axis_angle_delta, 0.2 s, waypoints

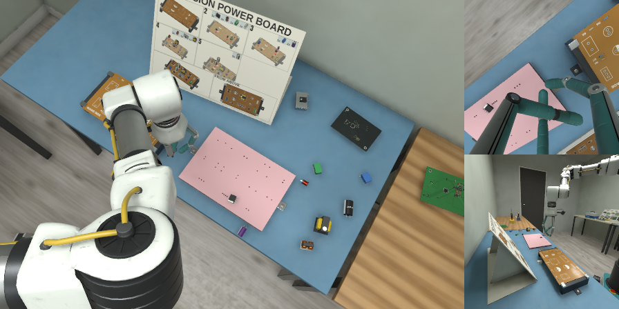R 348 -571 112, -3 0 -100, 98 -19 -3, 38, tips 0 53 154, 9 8 199, -8 8 198. Base. Camera 24 -688 983, 34 -3 -94, -1 -100 3

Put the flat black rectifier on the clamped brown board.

position: -2.8 -3.9 -0.1; rotation: -0.01 -0.01 -1.00 27.0; gripper: 3.8; thumb: 0.0 0.0 0.0; index: 0.0 0.0 0.0; middle: 0.0 -0.1 0.0
base: 0.0 0.0 0.0
